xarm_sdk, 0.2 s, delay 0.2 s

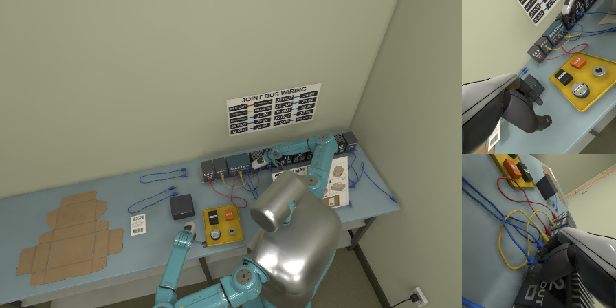R 445 -395 49, 21 -13 -97, 64 77 4, 2, tips 17 35 124, 17 59 125, 7 45 62. L 419 176 172, 0 0 -100, -68 73 0, 15, tips 15 -26 124, 15 -68 125, 6 -43 74. Base. Camera -126 472 1492, 42 -47 -78, -79 -61 -5
right.set_servo_cartesian([445.2, -395.4, 49.3, 177.9, 13.8, 139.9])
right.set_gripper_position(15)
right.move_thumb(17.3, 35.3, 123.7)
right.move_index(16.7, 58.9, 125.5)
right.move_middle(6.7, 45.1, 62.4)
left.set_servo_cartesian([418.9, 175.7, 171.7, -179.8, 0.0, -136.9])
left.set_gripper_position(133)
left.move_thumb(15.4, -25.6, 123.9)
left.move_index(15.5, -67.9, 125.1)
left.move_middle(6.2, -43.4, 74.2)
base.move(0.0, 0.0, 0.0)

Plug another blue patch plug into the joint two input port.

right.set_servo_cartesian([452.7, -406.1, 49.3, 177.7, 14.6, 139.3])
right.set_gripper_position(0)
right.move_thumb(21.6, 74.7, 101.2)
right.move_index(24.1, 19.6, 101.5)
right.move_middle(6.7, 44.6, 62.4)
left.set_servo_cartesian([419.8, 174.5, 171.4, -179.9, 0.0, -136.9])
left.set_gripper_position(131)
left.move_thumb(15.8, -25.0, 123.6)
left.move_index(15.9, -67.4, 124.9)
left.move_middle(6.0, -43.4, 73.6)
base.move(0.0, -0.3, 0.0)
